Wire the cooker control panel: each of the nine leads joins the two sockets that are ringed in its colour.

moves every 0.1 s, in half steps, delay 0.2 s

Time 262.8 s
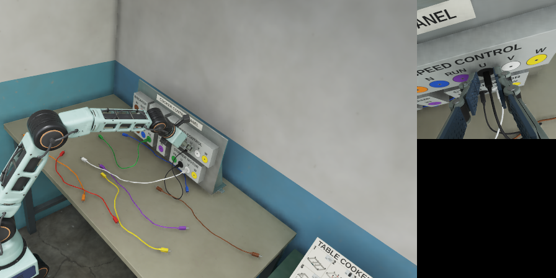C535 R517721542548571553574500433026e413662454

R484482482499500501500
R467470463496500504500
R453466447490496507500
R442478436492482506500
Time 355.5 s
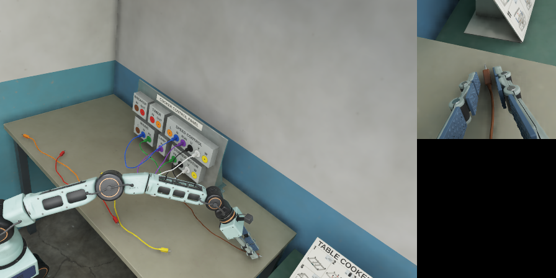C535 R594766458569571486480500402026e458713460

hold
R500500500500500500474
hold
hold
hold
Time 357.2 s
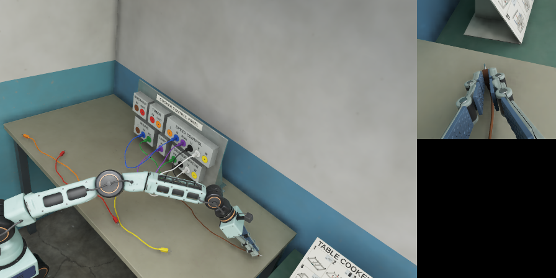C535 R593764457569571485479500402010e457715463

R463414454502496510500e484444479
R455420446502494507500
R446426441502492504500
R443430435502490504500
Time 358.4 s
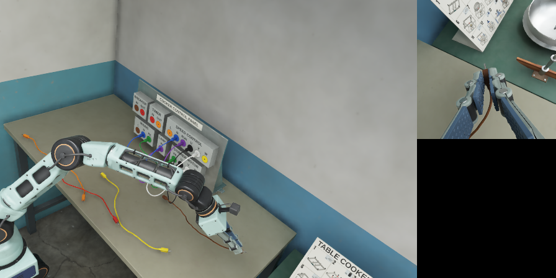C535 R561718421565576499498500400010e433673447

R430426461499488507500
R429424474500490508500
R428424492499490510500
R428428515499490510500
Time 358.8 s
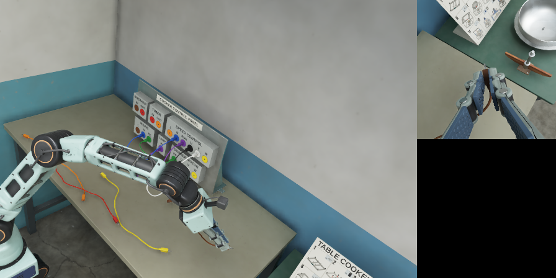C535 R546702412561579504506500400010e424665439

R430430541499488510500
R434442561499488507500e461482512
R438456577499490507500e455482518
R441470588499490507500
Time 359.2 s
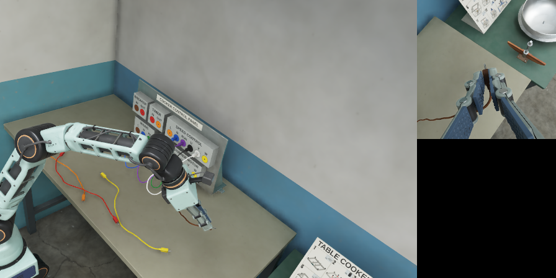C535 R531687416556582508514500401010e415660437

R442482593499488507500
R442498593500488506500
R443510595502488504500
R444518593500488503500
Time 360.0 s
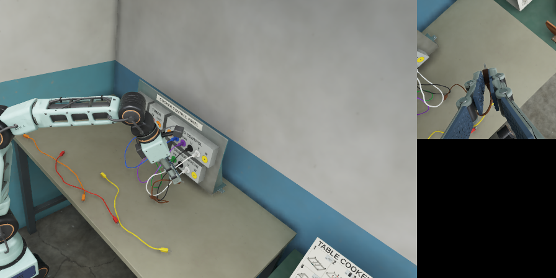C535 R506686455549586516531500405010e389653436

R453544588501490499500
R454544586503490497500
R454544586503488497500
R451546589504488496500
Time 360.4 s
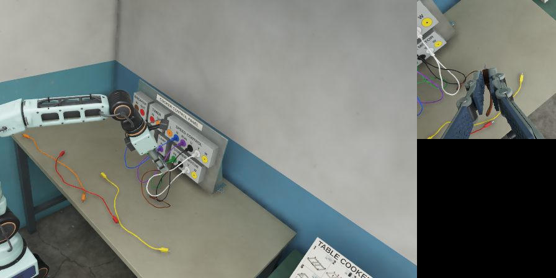C535 R495695475549585520538500408010e381652429

R453546588503488494500
R451544586503488494500
R453544588503488497500
R453544588503488500500
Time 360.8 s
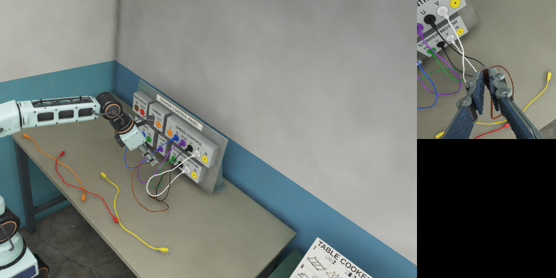C535 R484705494551582526546499411010e377652426

R451546589501488501500
R453544588500488503500
R454542586499488504500
R454542589497488506500
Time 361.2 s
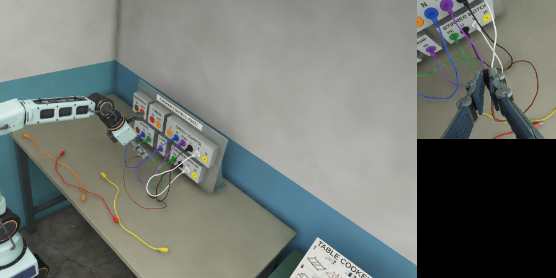C535 R473715513549582531554500416010e378652428

R454540589497488506500
R451542589497488506500
R451542589496488504500
R451540589496488504500
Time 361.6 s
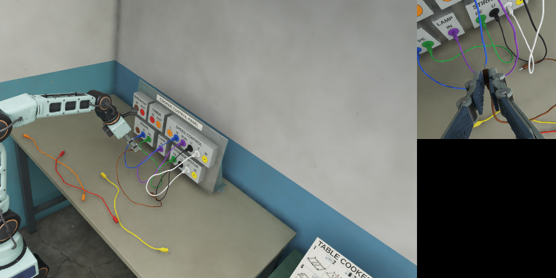C535 R463724532543584533561500421010e382652438

R451540589499490504500
R451540589500490503500
R451540589503488497500
R456540590507488493500
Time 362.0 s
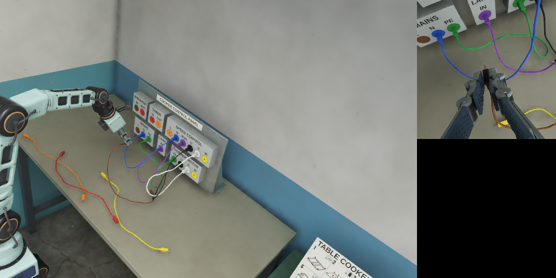C535 R452733552537587533567500426010e386654451

R463542594515490487500
R477542594519492483500
R494540594521494481500
R512534586518498484500
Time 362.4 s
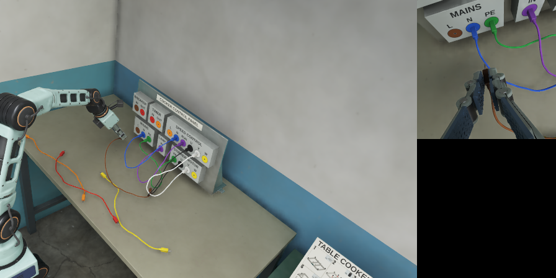C535 R444742572540581542572500431010e387658463

R526526571514498488500e489532561
R528518549510500493500
R525510532
R520504519
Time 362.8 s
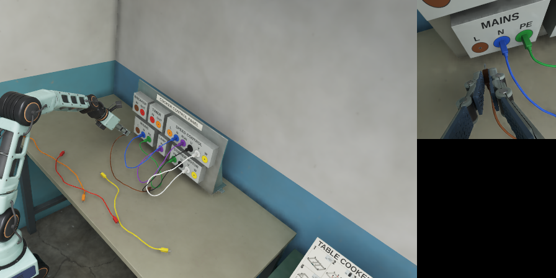C535 R446749589547572551574500433010e385664477

R516502509
R509500505
R504500504
hold
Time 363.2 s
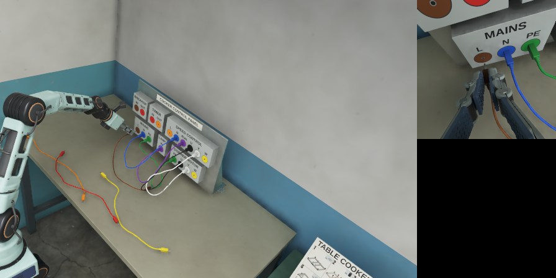C535 R449751593548571552573500432010e386667482

hold
hold
R504498501
R509498505
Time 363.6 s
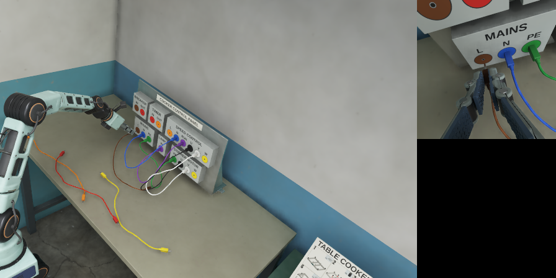C535 R450751594548571552573500432010e386668482

R510498510
R512500511
R510500510
R512500508
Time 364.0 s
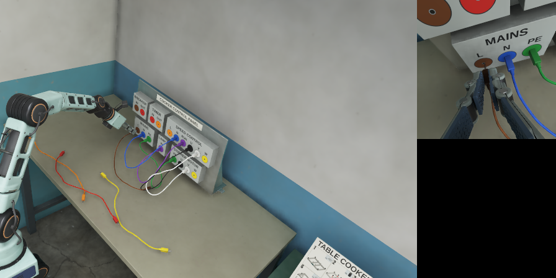C535 R451750595548571552573500432010e387669483

R509500505501500499500
hold
hold
R512500511501500499500
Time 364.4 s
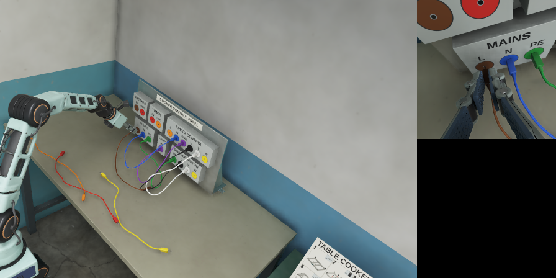C535 R452750596548571552574500432010e388669484

R517500517
R522500521503500497500
R526502525506500494500
R523502522
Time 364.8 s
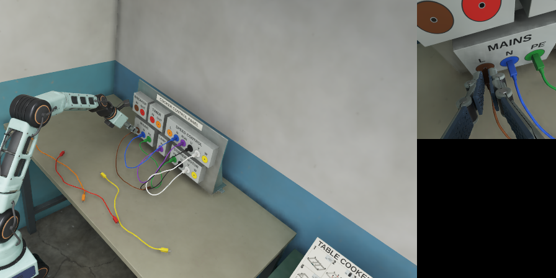C535 R453750597548571551574500432010e389670485

hold
hold
hold
R512502508
R504500501506500497516
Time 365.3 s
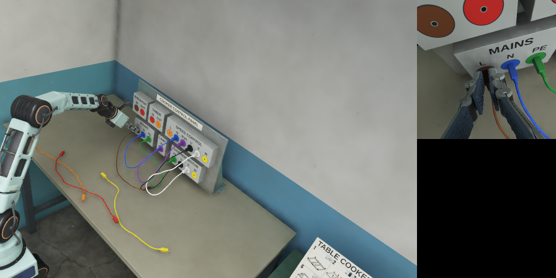C535 R454750598548571552574499432010e390671486

R503500500
R503500500501500499500
hold
hold
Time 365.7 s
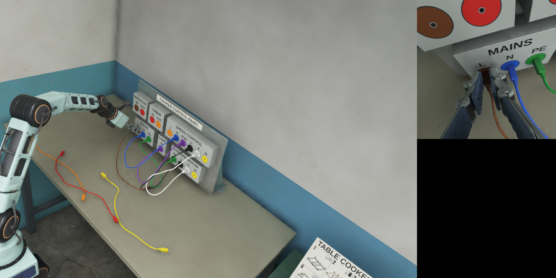C535 R454750598549569553573500432018e389670485

hold
hold
R493490493
R484480482499500501500
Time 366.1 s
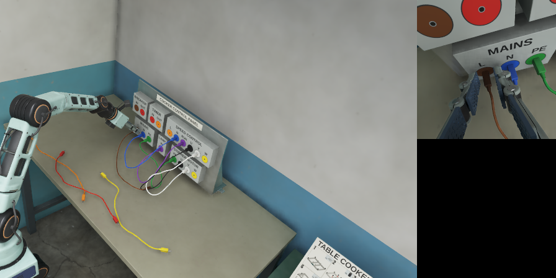C535 R454750598549569553574500432026e388670485

R469466465496502504500
R455460452492506509500
R451466450488518513500
R458482457486528515500
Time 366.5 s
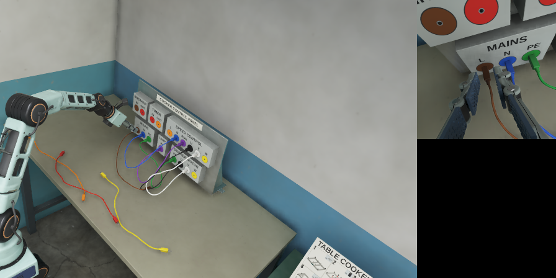C535 R451746594548571552573500432026e387667481

R462492459490534510500
R463494454497536503500
R470498450501536496500
R479500447504536490500
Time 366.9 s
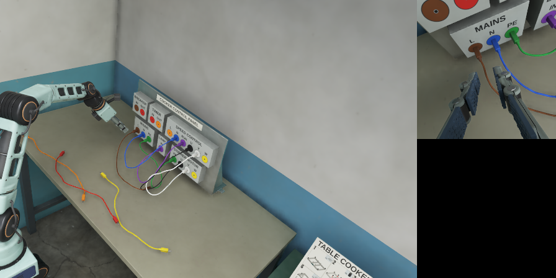C535 R441741584550578538560500420026e382664476

R487500444505536489500
R493500441504538490500
R501502441501538490500
R506502442500538492500
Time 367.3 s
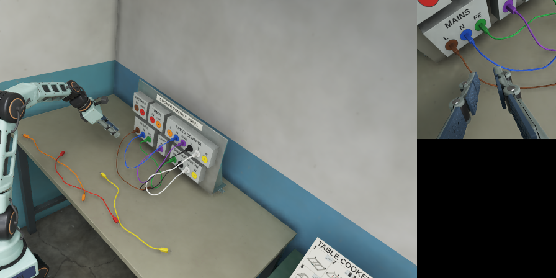C535 R436741572562574525537500407026e374662473

R510502440500538494500
R513502440500540497500
R515502440500540500500
R518504443499538501500
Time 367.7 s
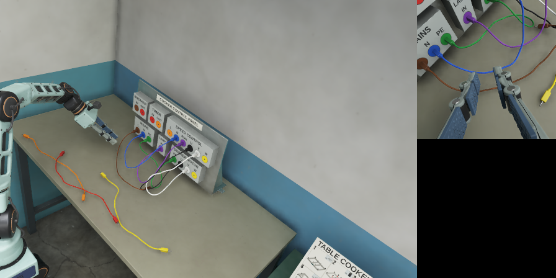C535 R437741559571570507509500400026e370662474

R520504441499538501500
R520504441500538500500
R520502441500538500500
R520502441500538500500
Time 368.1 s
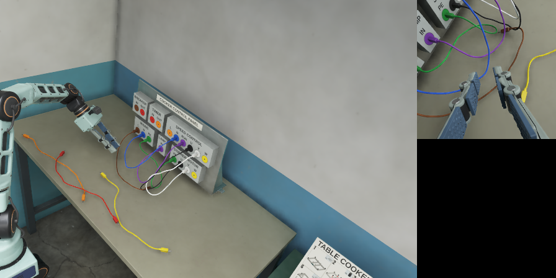C535 R441742546570570486480500402026e370664476

R520502441500540500500
R520502441500540500500
R521502443500538500500
R518502443499536501500
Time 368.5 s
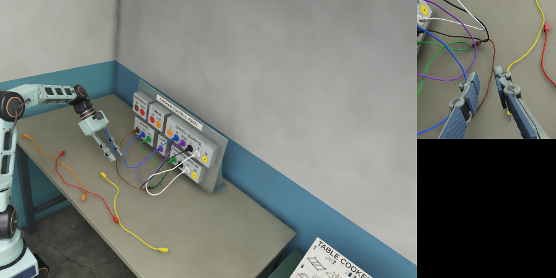C535 R445742533563570467452501412026e372665479

R518502449499532501500
R516502457500526500500
R510502466500516500500
R509500470500510500500
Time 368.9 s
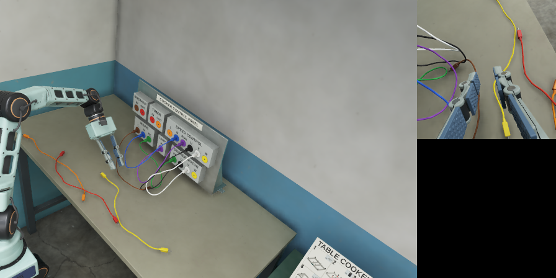C535 R450742521551570451431500428026e375667481

R508500480500506500500
R504500487
R501502493
hold
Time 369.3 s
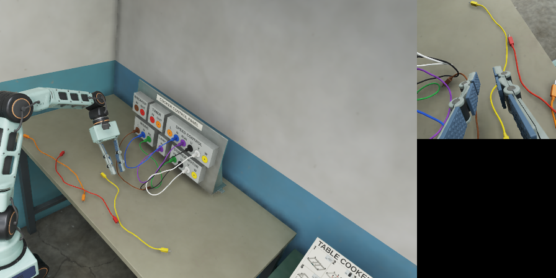C535 R452743515546571447424500435026e377666481

R500500500
hold
hold
hold
R509510503
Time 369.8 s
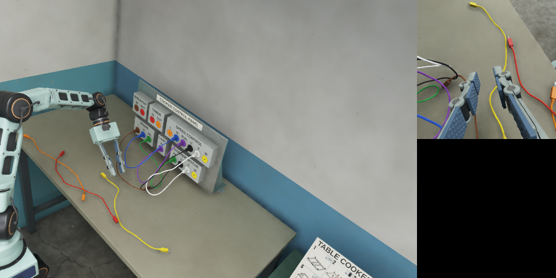C535 R452743514546571446424500435026e377666480

R516522507500496500500
R530542512500492500500
R540558516500488500500
R544568517500486500500
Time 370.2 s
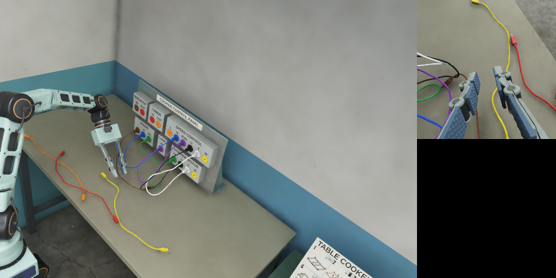C535 R454746515547571447425500433026e377667482

R539568515500486500500
R530560509
R517548505503496500500
R507534501
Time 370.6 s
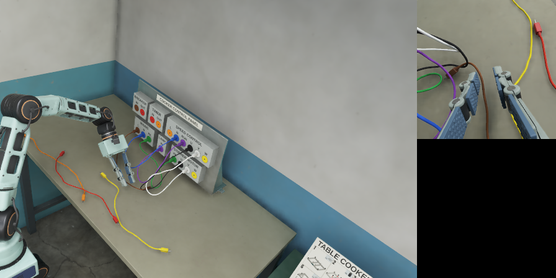C535 R463761518552570451432499427026e380672489

R503520497
R498510490500496500500
R498502482500494500500
R496500472500492500500
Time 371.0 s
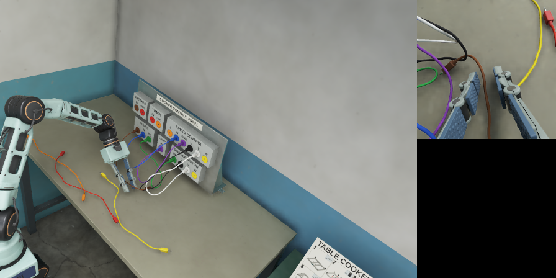C535 R465767518552571452433500426026e381675492

R496500469500490500500
R495500465500488500500
R498500465500486500500
R498500465500488500500
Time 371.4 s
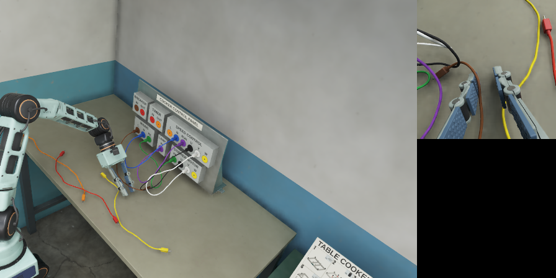C535 R464767512556571456438500422026e379671487

R499500466500488500500
R499500466500488500500
R499500466500488500500
R499500466499488501500
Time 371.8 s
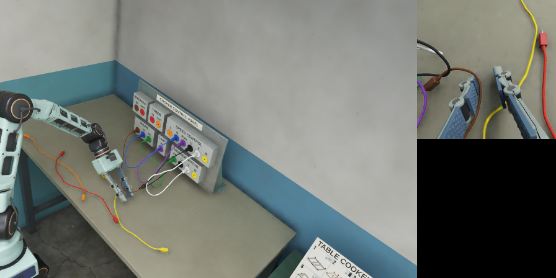C535 R464767504560571462446501416026e378665479

R502500466499490501500
R503500465499492499500
R502500463
R503502470497500500500
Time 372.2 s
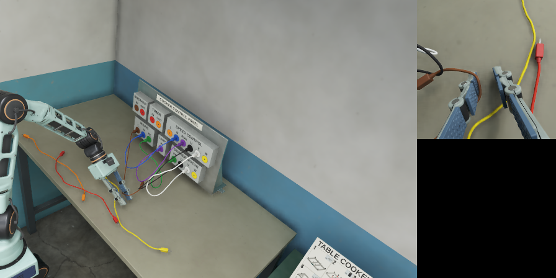C535 R464767500563571469455501411027e377661471

R505502474
hold
hold
hold
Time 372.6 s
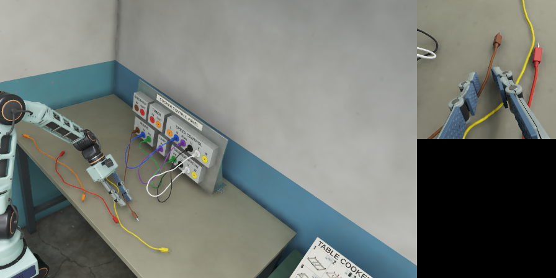C535 R464767498564571471457502410027e377659468

R505502474497504500497
hold
R504502479
R503500489
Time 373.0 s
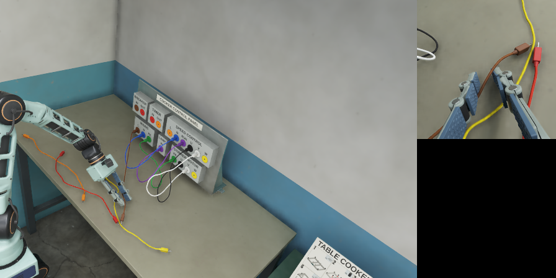C535 R463767498564571471457502410027e377659468

R500498500
R498496514
R496494524
R496496524
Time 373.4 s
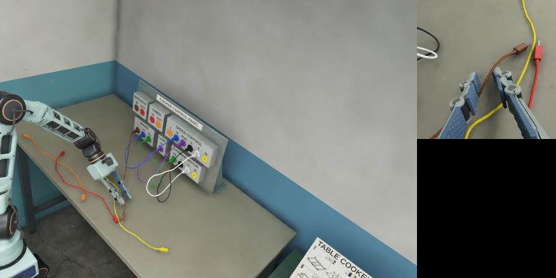C535 R463766500564571470456501410026e377660469

R496496521
R498496514
R499498510
hold
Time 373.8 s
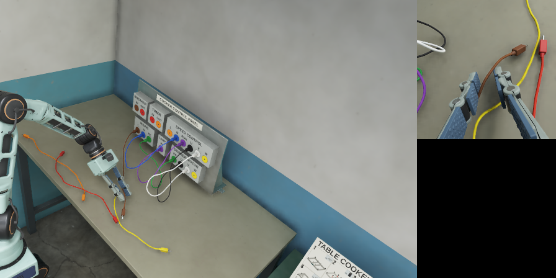C535 R462765505564571469455500410026e376661472

R500500503
hold
hold
hold
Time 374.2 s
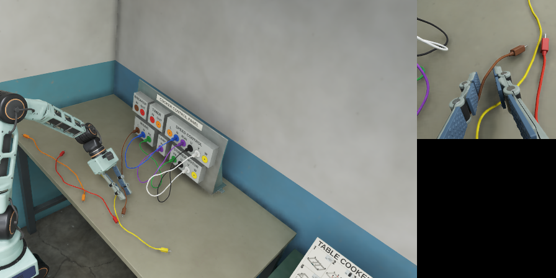C535 R462765506564571469455500410026e376662473

R492500509500502500500
R483500517500504500500
R475498529500508500500
R470498535500512500500
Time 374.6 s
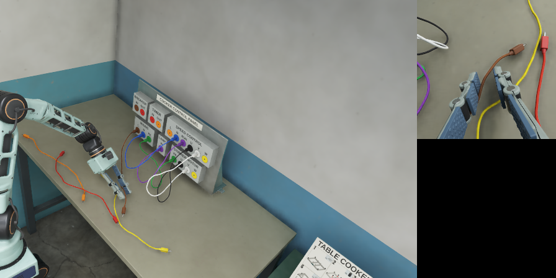C535 R461765507563571468455500411026e376662473

R471500539500512500500
R477500542500512500500
R486500544500512500500
R495502543500510500500
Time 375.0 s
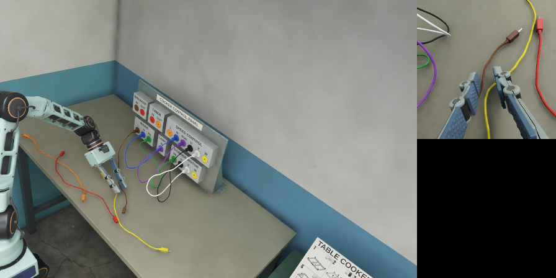C535 R455765514560571463447500415026e374665479

R501502534500508500500
R502502524500506500500
R502500516
R503500511
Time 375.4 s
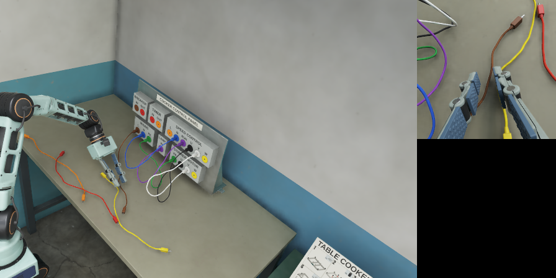C535 R454765523557571458441500419026e374671487

hold
R500500503500500500500
hold
hold
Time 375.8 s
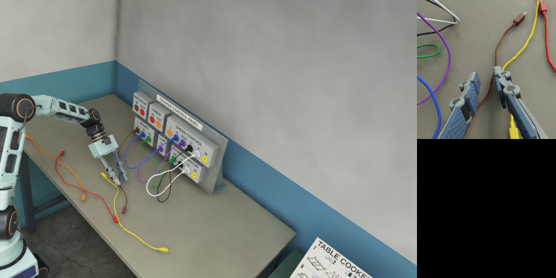C535 R454765525557571458441500420026e375672489

hold
R501488499
R501474496
R507454481500502500500
R510444466500506500500
